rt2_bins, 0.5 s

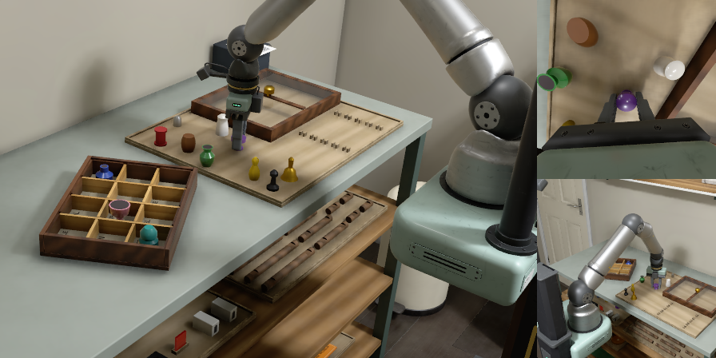R 590 10 29, -1 0 -100, 43 -91 -1, 32. Camera -344 1392 834, 46 -75 -47, -83 -56 8

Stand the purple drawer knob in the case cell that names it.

0 131 146 172 128 128 130 203
